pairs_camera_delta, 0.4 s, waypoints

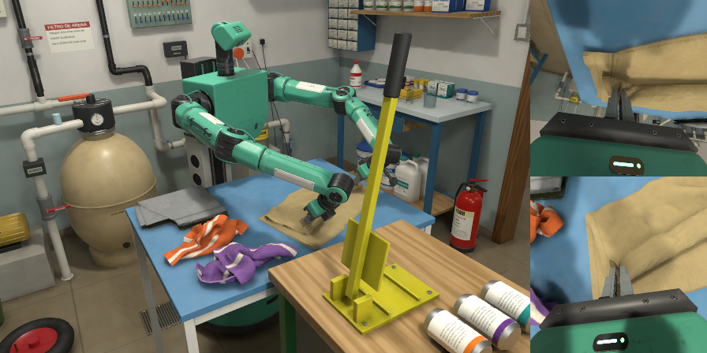R 148 143 1415, -35 52 78, 78 -29 55, 7. L 359 19 1673, -37 48 79, -78 30 -55, 4. Base. Camera 1586, -5 -91 -41

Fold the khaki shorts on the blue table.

R: position x=-3 y=+2 z=-3 grip=+10 | L: position x=+4 y=+0 z=+3 rotation rx=-0.4 ry=+0.0 rz=+0.1 grip=+15
